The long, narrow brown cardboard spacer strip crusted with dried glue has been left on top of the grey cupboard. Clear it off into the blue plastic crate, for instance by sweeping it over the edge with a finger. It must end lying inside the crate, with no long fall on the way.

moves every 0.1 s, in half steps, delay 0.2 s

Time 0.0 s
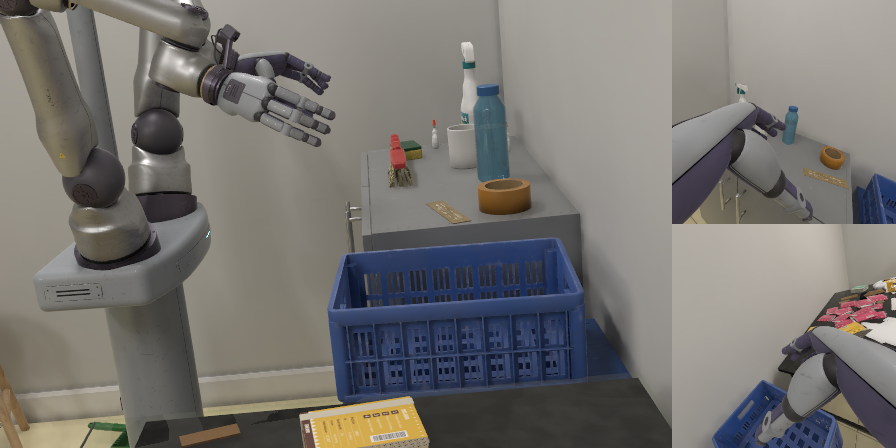C516 R487560631583552520527495404106t516488636i528615637m505616638r482616634 L477567747565567464434524429105t517512636i528385637m505384638r482384634

hold
Rm500498500
Rm500480500r501490502
Rm500458495r504459498
Rm500437476r506432479
Rm500443461r505434459
Rm500466468r503461465
Rr501484475
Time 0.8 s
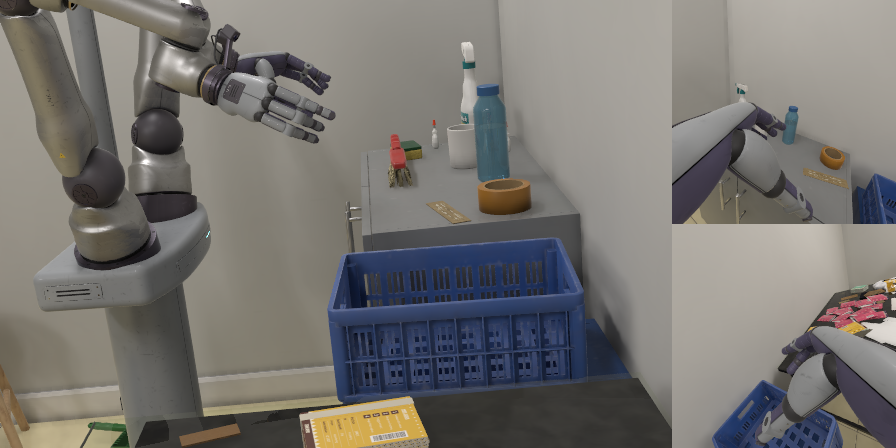C516 R487560631583552520527495404082t516488636i528615637m506558624r487558624 L477567747565567464434524429105t517512636i528385637m506384638r482384634

Rm500497495r500495488
Ri500499500r500497493
R510508520495494503500t500506501i499494501r500499497
R527522549487482509500t500511501i499489501
R539532568482476513500t500513501i499487501
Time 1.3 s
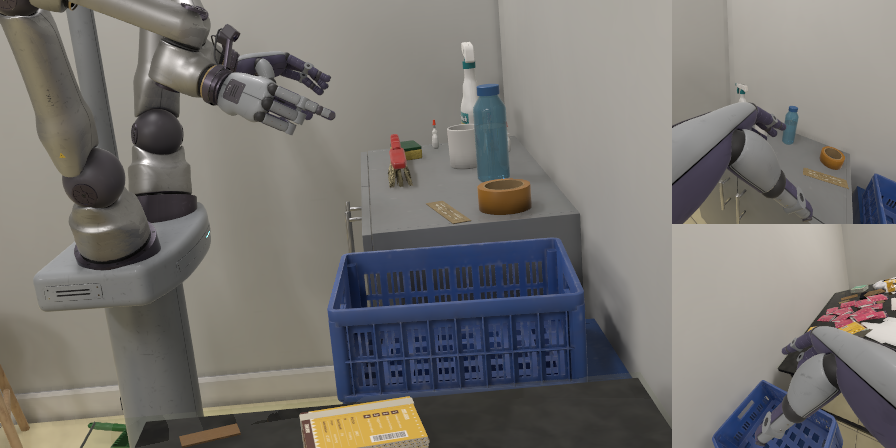C516 R487560631583552520527495404071t517488636i528614637m506536599r489531589 L477567747565567464434524429105t517512636i528385637m505384638r482384634

R540534571480474514500t500512500i499489500
R540534571480474514500t500510498i499490497
R541536573480474514500t500510492i499490491
R541536573480474514500t500512483i499488481
R540536571480474514500t500512482i499489479
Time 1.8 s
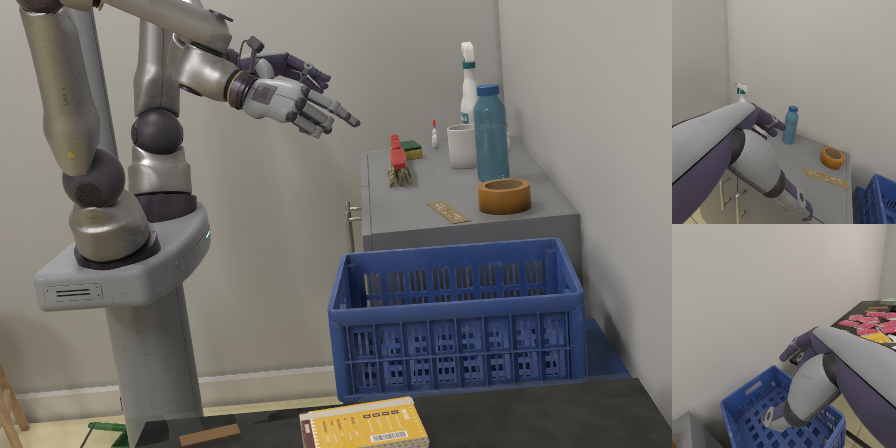C516 R497570650569567527549484414042t517507636i527595637m505536599r489531588 L477567747565567464435524428105t517512636i528385637m506384638r482384634

R539538570480474514500t501507494i500496497m500500499
R539538570480474514500t500507499i499491496m500499496r500499496
R539540572480474514500t500500498i500499497m500501500r500500499
R539542572482474513500t500504497i500494495m500499498r500499498
R539542570482474513500t501510496i499490495m500498495r500499495
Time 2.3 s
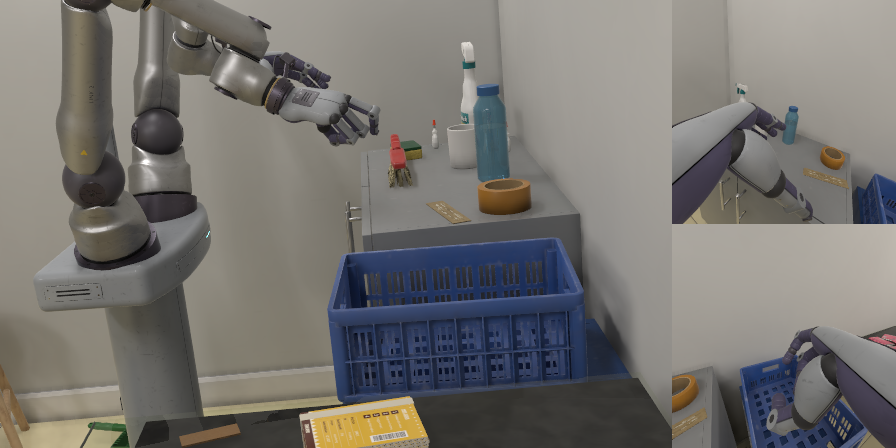C516 R508581670552581527571477433018t517523621i526579620m505536597r489530586 L477567747565567464435524428105t517512636i528385637m506384638r482384634

R539542570480474514500t500498498i501502497m500500502r500500502
R537544569480474514500t500495498
R538546571482474513500t499494499i501508500
R537546569482474513500
R536548567480474514500
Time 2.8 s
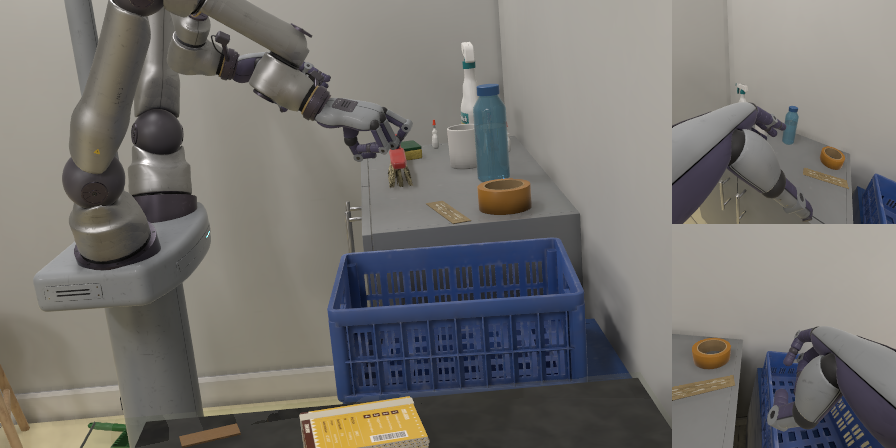C516 R518594690534592522588478457019t518523616i526580614m506536598r489530588 L477567747565567464435524428105t517512636i528385637m506384638r482384634

R537550569480474514500
R537552569480474514500
R536554567480472514500
R534554563482474513500
R533554562482474513500
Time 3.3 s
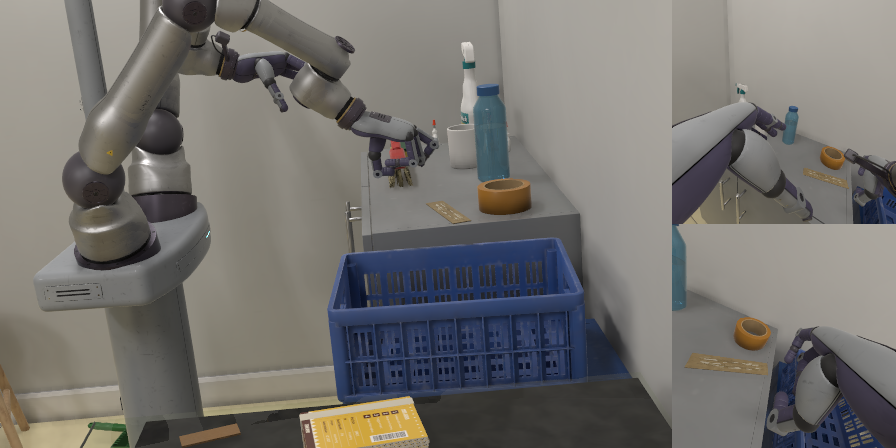C516 R527608708516598510598485483021t517522616i526582614m505536599r489530588 L477567747565567464435524428105t517512636i528385637m505384638r482384634

R533556562482474513500
R531552556484476513500
R525548550485478510500
R517534534489486505500
R507514514496494502500
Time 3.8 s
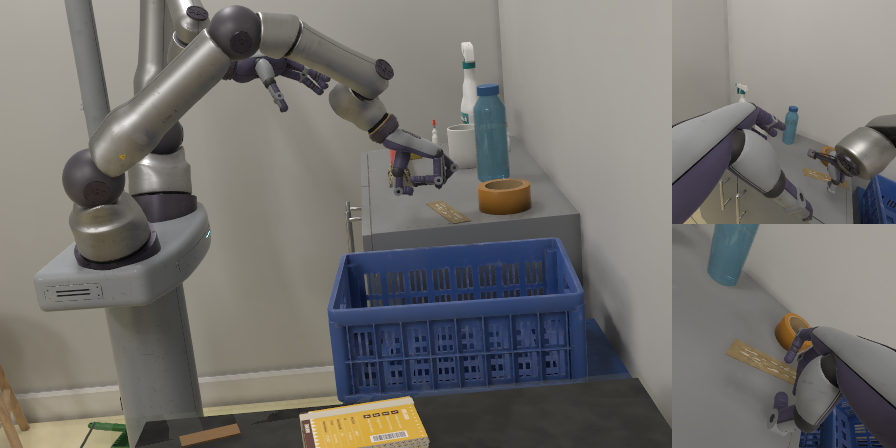C516 R536623724502600495600498508021t517522616i526582614m505536599r489530588 L477567747565567464435524428105t517512636i528385637m506384638r482384634

hold
hold
R504502498500500500500
R517506494500498500500
R531512491
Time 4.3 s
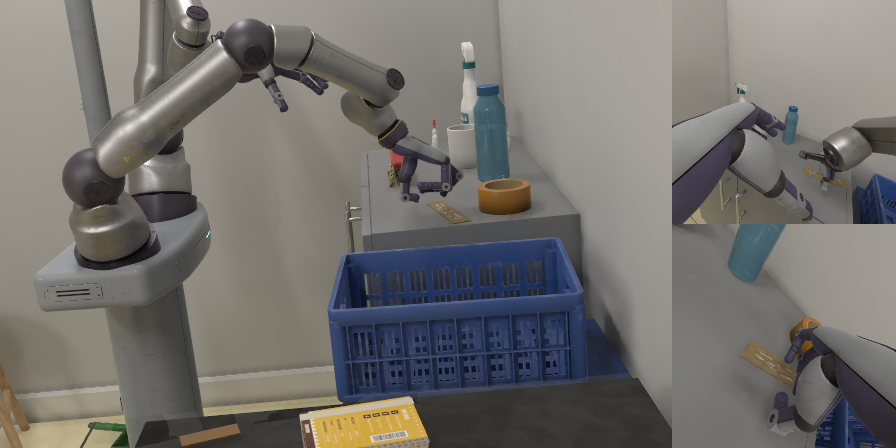C516 R537626727501600492599500513021t517522616i526582614m505536599r489530588 L477567747565567464434524428105t517512636i528385637m506384638r482384634

R529518495
R521522501
R513526503
R508524503
R505514502
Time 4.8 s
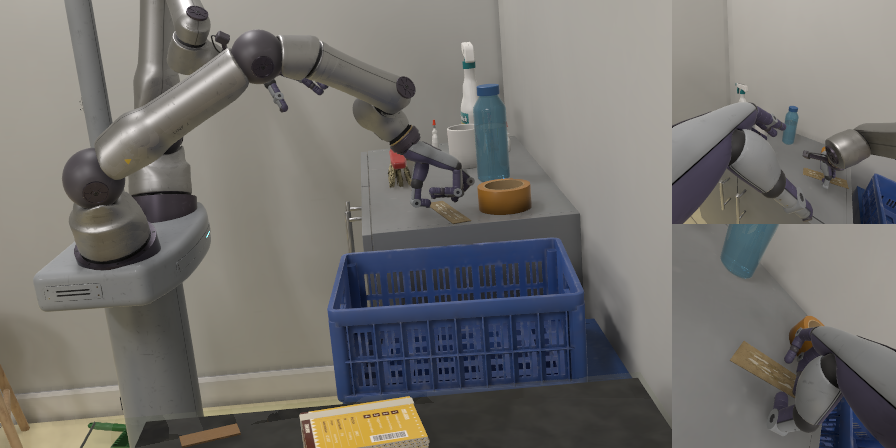C516 R543629726501600491599500514021t517522616i526582614m505536599r489530588 L477567747565567464435524428105t517512636i528385637m506384638r482384634

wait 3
R500506500
R500508500
Ri500501501
hold
hold
R499516498t500504498i499496501
R499522498
R497524499t501504498i500496501
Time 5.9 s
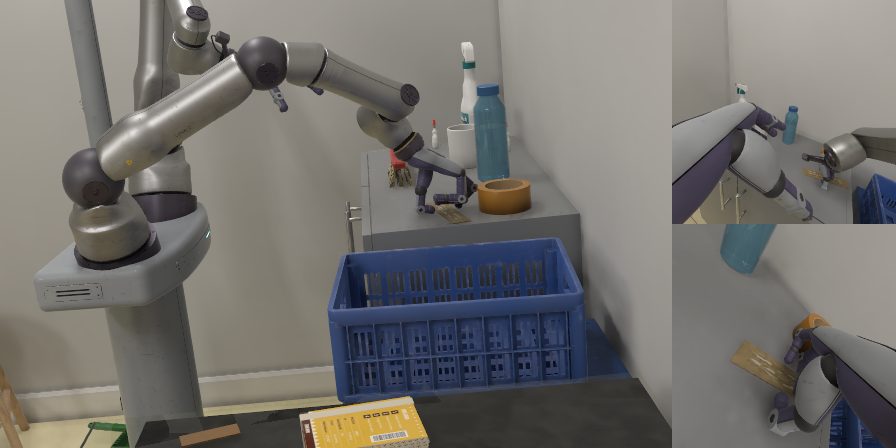C516 R545632727502600492599500514020t517522616i526581614m505536599r489530588 L477567747565567464434524429105t517512636i528385637m506384638r482384634

Rt501504498i500496501
R493522499497498504500t501504499
Rt500505500i500497502
Rt500501500i500497502
Rt500499500i500500502
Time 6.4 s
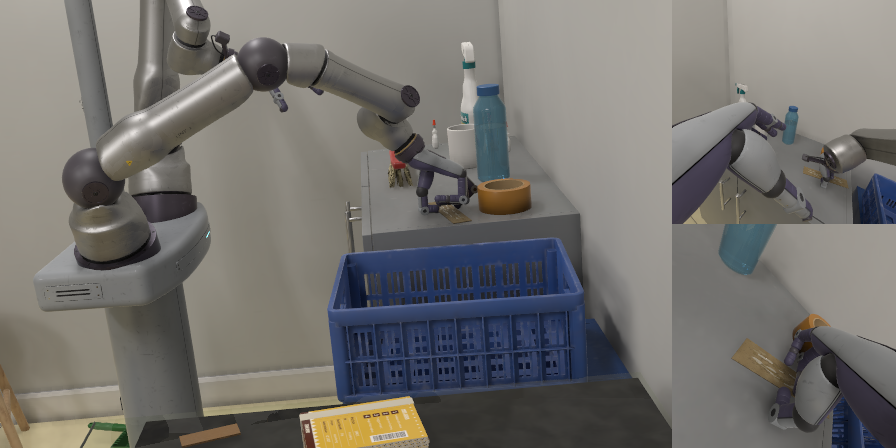C516 R545633727503600492599498514012t517528613i525576612m506536599r489530588 L477567747565567464434524429105t517512636i528385637m505384638r482384634

Rt500502499i500499500m500500498r500500499
Rt501506499i500497500m500498495r500499495
Rt501508498i500494499m500498495
R495516498m500498495r500499495
R495504498m500498495r500499495
R495490498m500498495r500499495
R497478499m500498495r500499495
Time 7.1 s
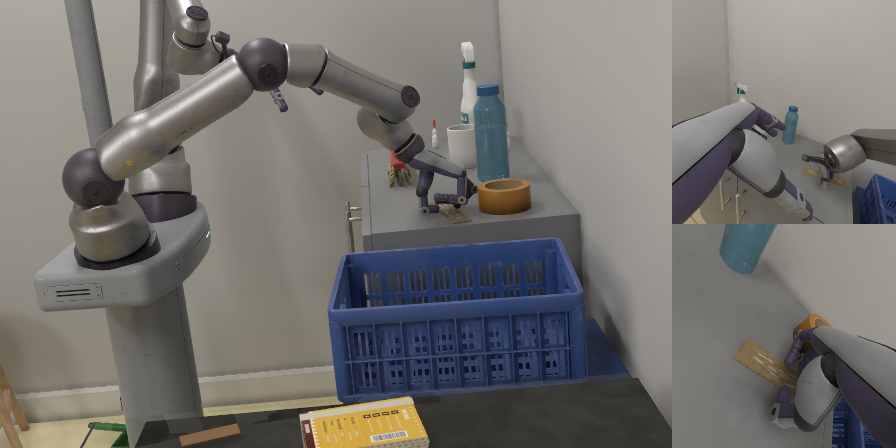C516 R545633727502600492599499514010t517529613i525576612m505534593r489529583 L477567747565567464434524429105t517512636i528385637m506384638r482384634

R500470500i499492497m500499495r500499495
R500464500i499492496m500499495r500499495
R500460500m500499495r500500495
R500474500m500499495r500500496
hold
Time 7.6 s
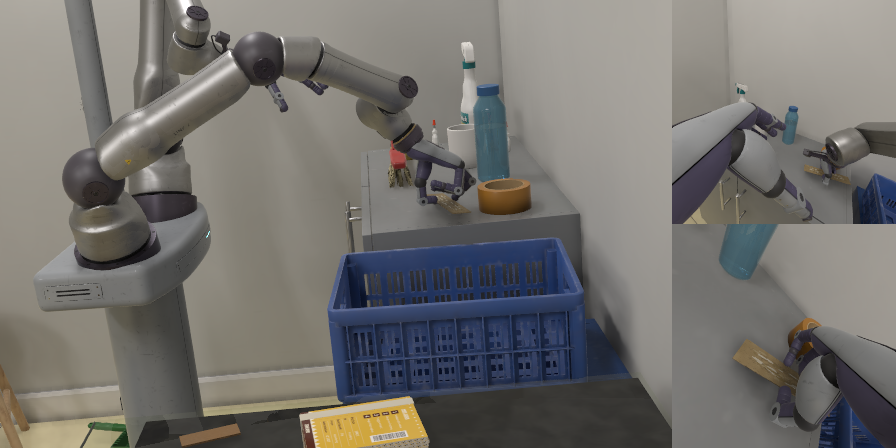C516 R544626727501600491599500514008t517529613i525576614m505532584r489528574 L477567747565567464434524429105t517512636i528385637m505384638r482384634

R500500500m500501497r500500498
hold
R501494497500502500500
R501468479502506499500
R499438458504512500500
R496430435506516499500
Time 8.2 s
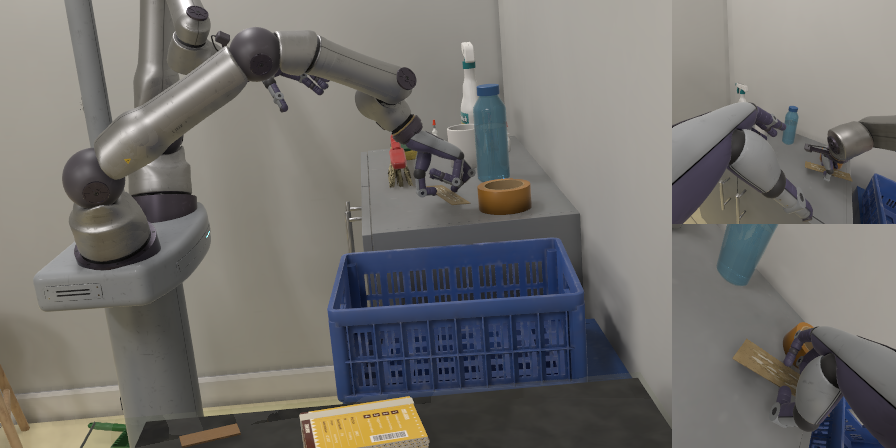C516 R544622726501600491599500513008t517529613i525576614m506532579r489528570 L477567747565567464434524428105t517512636i528385637m505384638r482384634

R495440420507516501500
R495464406507516501500
R494488395506516499500
R494498391506516499500
R494500389506518499500
